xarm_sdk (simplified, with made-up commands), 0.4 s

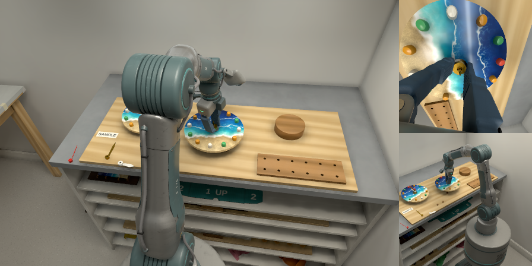R 541 -33 85, 13 -6 -99, 93 -33 15, 25. Base. Camera -201 -171 789, 68 19 -71, 21 -98 -5
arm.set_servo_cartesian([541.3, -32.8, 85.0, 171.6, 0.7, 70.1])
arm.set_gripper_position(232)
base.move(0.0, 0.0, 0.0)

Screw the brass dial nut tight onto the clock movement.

arm.set_servo_cartesian([536.7, -41.1, 83.8, 170.7, 0.7, 19.6])
arm.set_gripper_position(195)
